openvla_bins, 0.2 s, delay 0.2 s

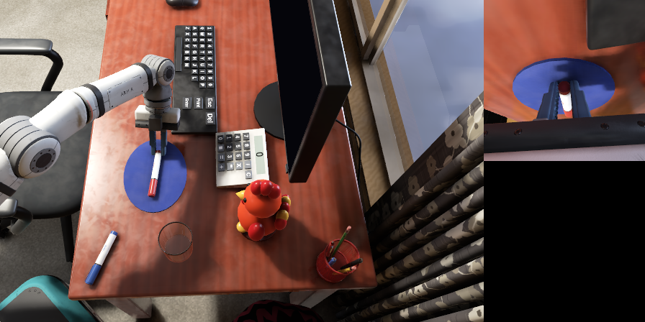R -230 -30 1121, -8 88 46, 100 8 3, 15. Camera 1752, 6 -46 -89

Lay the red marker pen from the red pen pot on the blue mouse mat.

128 128 128 128 128 128 84
